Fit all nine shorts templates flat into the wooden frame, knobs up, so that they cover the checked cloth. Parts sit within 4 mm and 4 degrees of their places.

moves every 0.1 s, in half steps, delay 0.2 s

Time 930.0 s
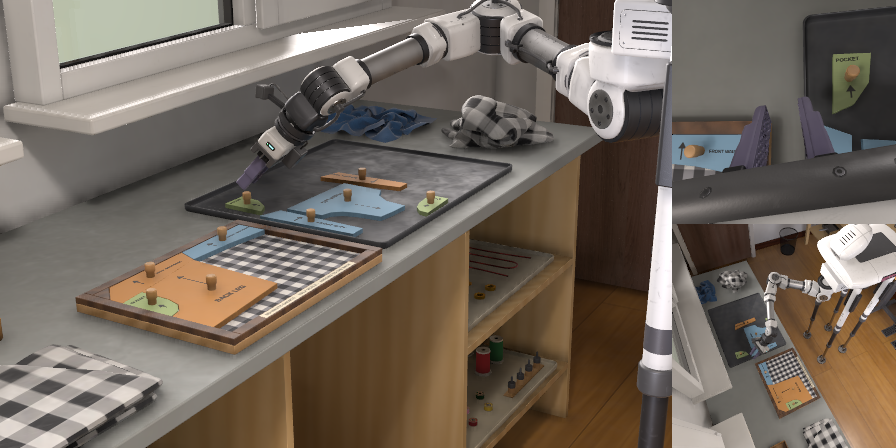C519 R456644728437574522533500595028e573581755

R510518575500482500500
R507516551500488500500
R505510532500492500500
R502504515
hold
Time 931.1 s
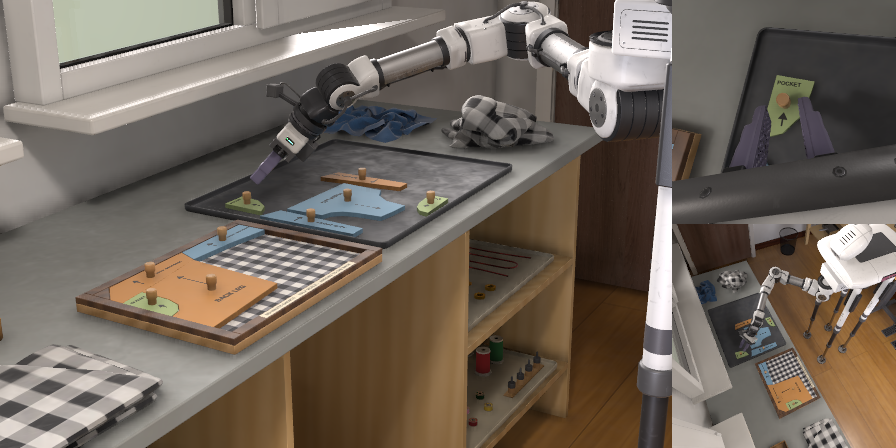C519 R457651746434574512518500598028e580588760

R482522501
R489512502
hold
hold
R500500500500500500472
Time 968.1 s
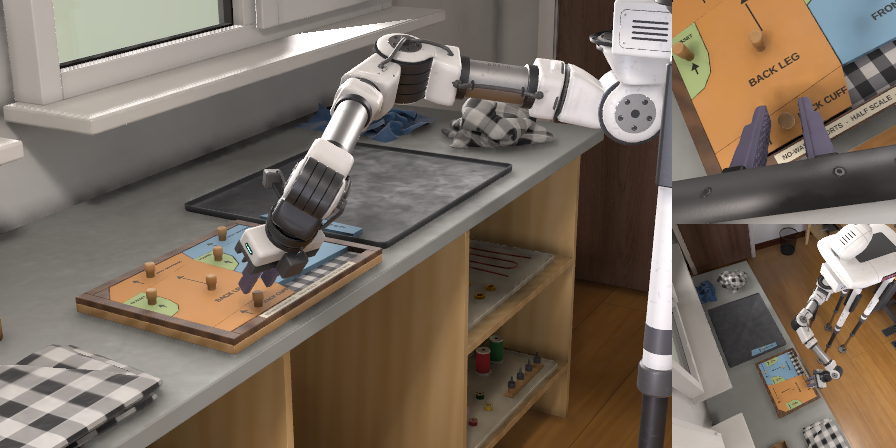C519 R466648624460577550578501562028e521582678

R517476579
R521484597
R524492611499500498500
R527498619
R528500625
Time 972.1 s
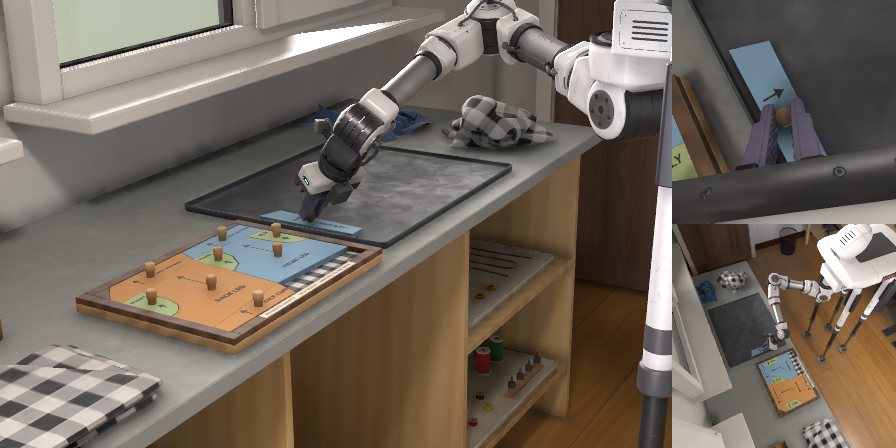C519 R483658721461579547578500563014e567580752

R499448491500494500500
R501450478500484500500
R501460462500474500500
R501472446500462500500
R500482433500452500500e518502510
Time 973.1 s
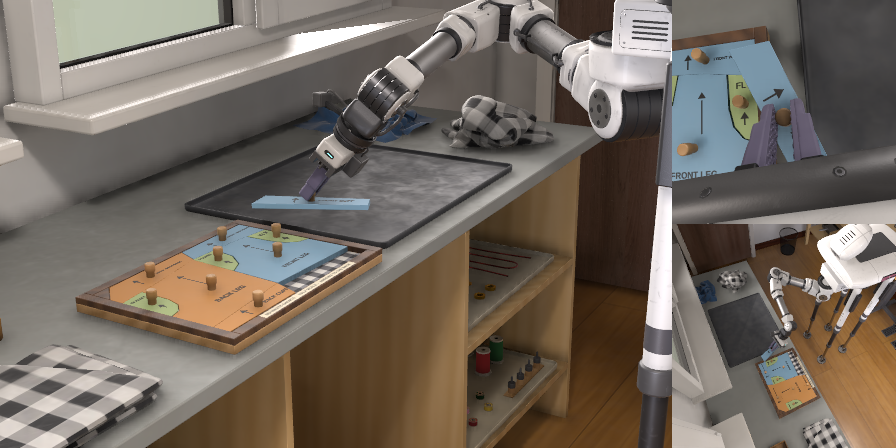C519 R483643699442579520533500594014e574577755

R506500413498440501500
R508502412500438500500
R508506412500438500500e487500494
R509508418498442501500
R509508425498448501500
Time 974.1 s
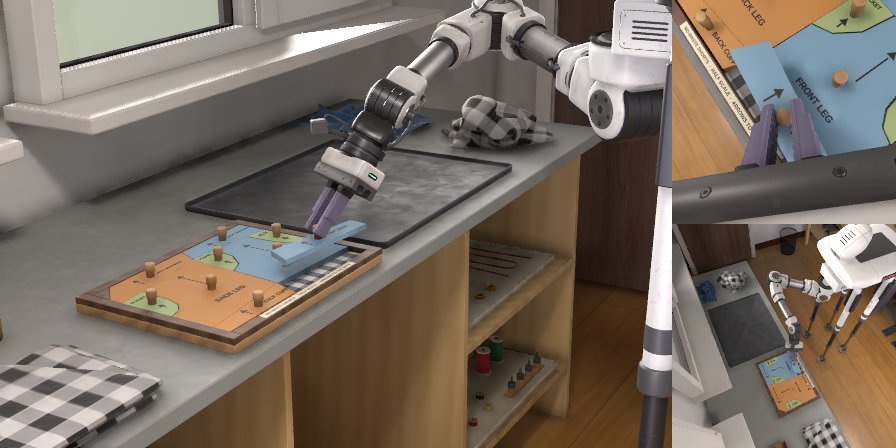C519 R488646659450578463441500581014e567580752

hold
hold
hold
R503506498
R506512494
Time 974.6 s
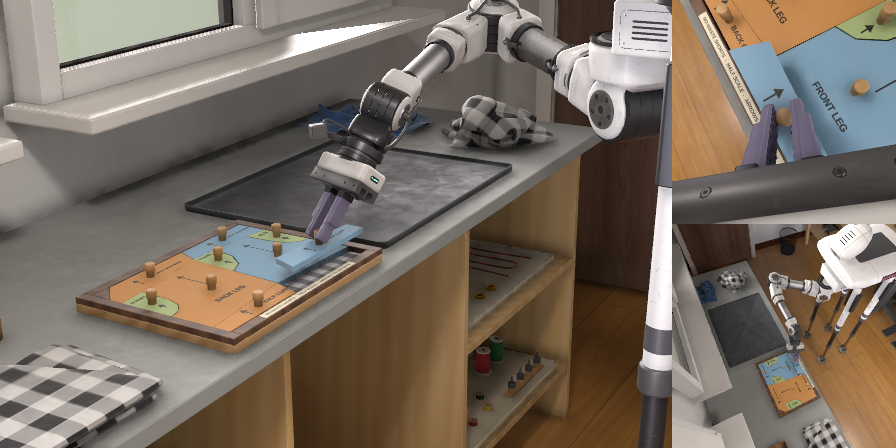C519 R488646657452578461437501577014e567580752

R506518494
R502520496
R501522497
R502522499
R500518500
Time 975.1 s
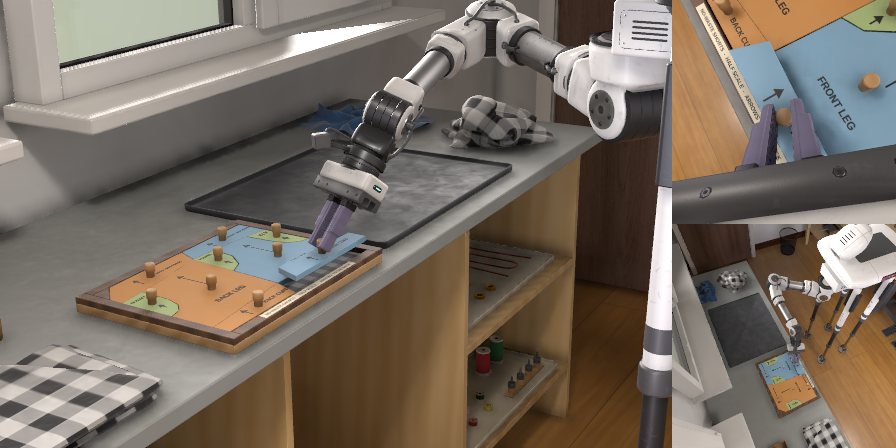C519 R489650655452579460437501577014e565583752

R500516500e498502501
R500514500
R501512502
R501510502
R501508502
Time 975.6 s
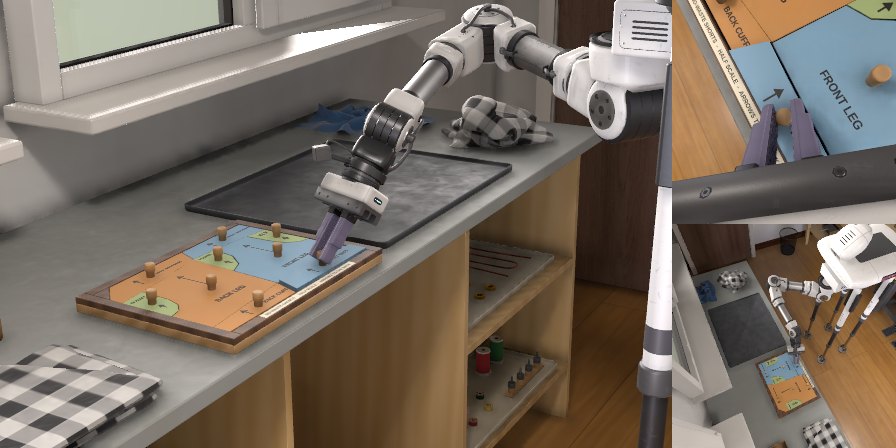C519 R489655655452578460437501577014e565585752

hold
R500502500
hold
hold
R500502500500500500514
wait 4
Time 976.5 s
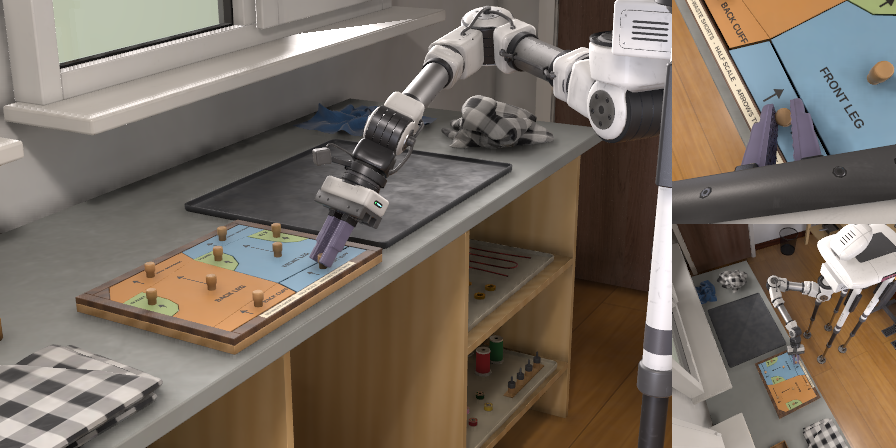C519 R489656656452578460437501577027e565586752

R500500500
R500492500
R500474500
R499452498
R497430495
R491416489500500500540
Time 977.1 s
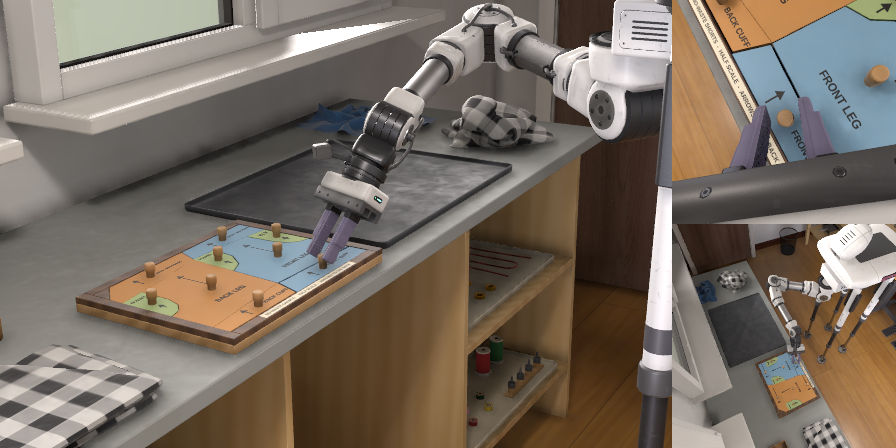C519 R489651655452578460437501578028e566583752

R483410480500500500540
R481412472499500498540
R478418467499500498540
R479428468500500500540e474490480
R479444473500500500540e472506484
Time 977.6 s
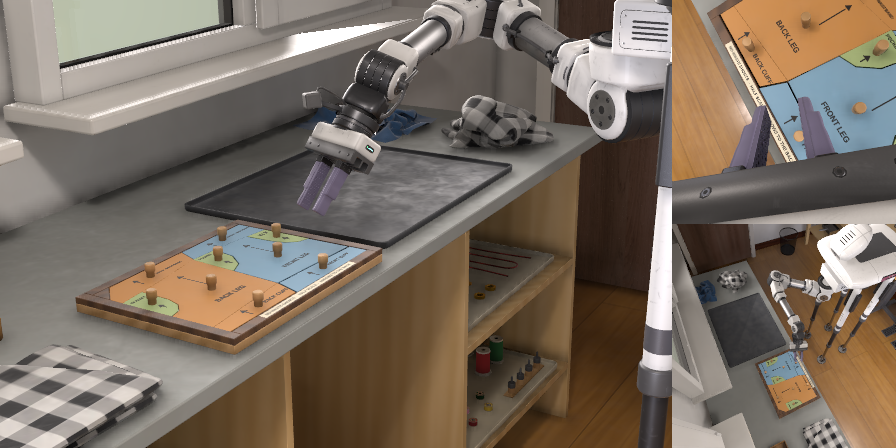C519 R485628650453579461437501578028e564571747

R483462480498500501540e478506487
R489476486498500501540
R495488491500500500539
R498494497
hold
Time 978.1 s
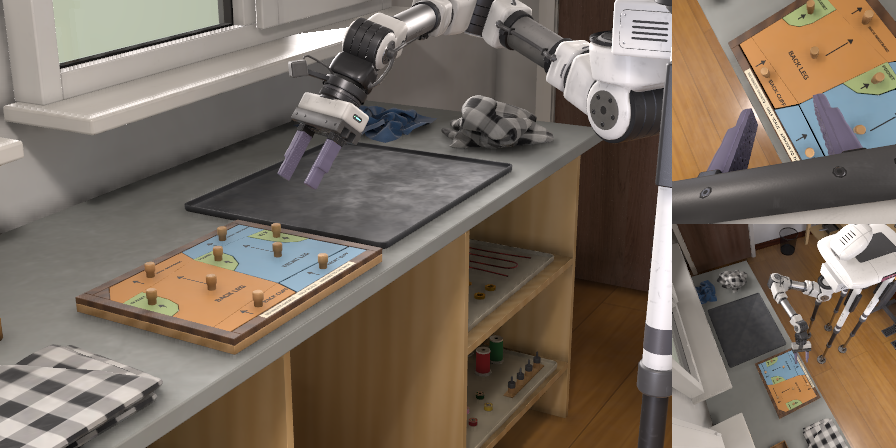C519 R481619645453579460437501578068e559571744

hold
hold
hold
hold
hold
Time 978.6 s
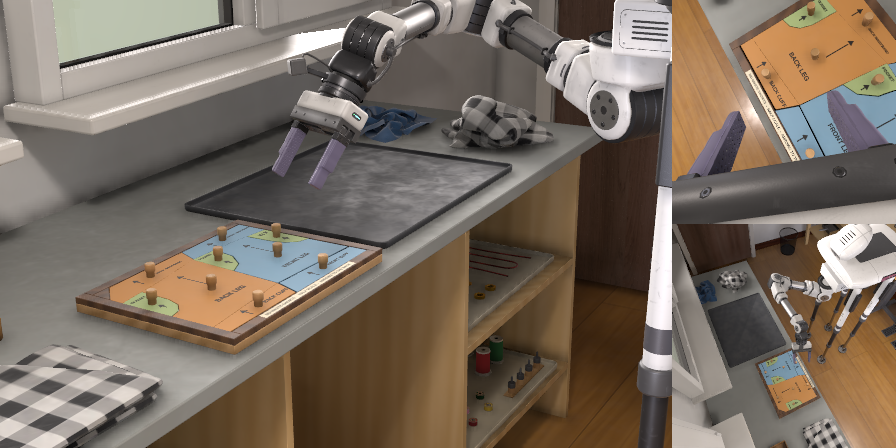C519 R481619645453579460437501578080e559571744

hold
hold
hold
hold
hold
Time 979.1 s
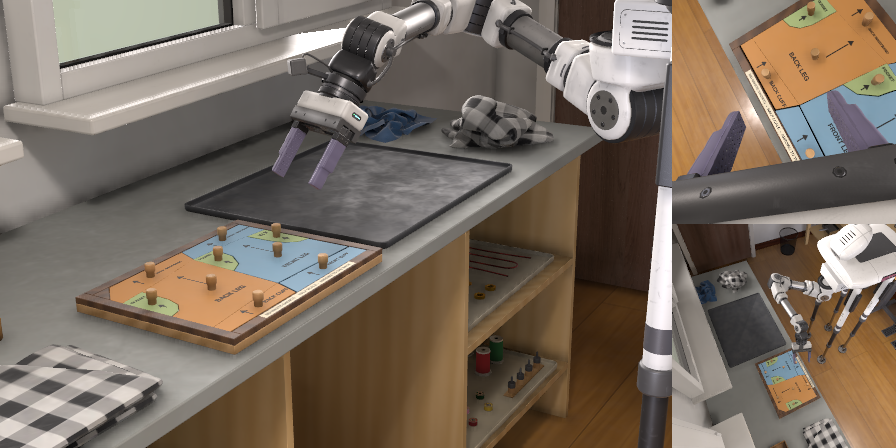C519 R481619645453579460437501578080e559571744

done
